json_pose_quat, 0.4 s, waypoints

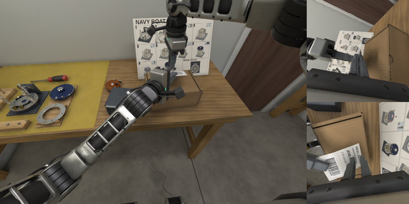R 571 -131 164, 2 0 -100, 100 6 2, 14. L 487 -121 170, 76 -63 -17, -23 -1 -97, 0. Base. Head -6 49. Camera 117 -8 457, 65 -7 -76, -10 -99 0
{"right": {"position": [0.571, -0.131, 0.164], "rotation": [0.008, 0.686, 0.728, 0.005], "gripper": 0.014}, "left": {"position": [0.487, -0.121, 0.170], "rotation": [0.228, -0.375, 0.667, -0.602], "gripper": 0.000}, "base": [0.000, 0.000, 0.000], "head": [-0.100, 0.862]}

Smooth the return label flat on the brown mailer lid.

{"right": {"position": [0.571, -0.131, 0.157]}, "left": {"position": [0.485, -0.121, 0.152], "rotation": [0.227, -0.375, 0.668, -0.602]}, "head": [-0.102, 0.861]}
